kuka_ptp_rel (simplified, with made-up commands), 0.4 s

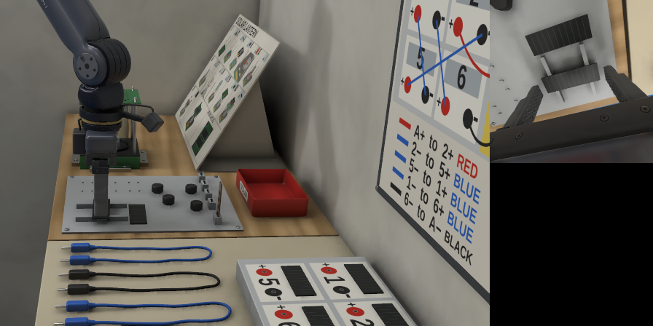R joints 37 50 90 0 41 -36, 424 -272 836, 0 0 -100, -1 -100 0, 92. Torso joints 520. Base. Camera 425 -1413 1283, 19 93 -31, 98 -18 7

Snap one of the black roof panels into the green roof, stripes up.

PTP_REL {A1 -0.36, A2 1.78, A3 0.07, A4 -0.67, A5 -2.09, A6 1.38}
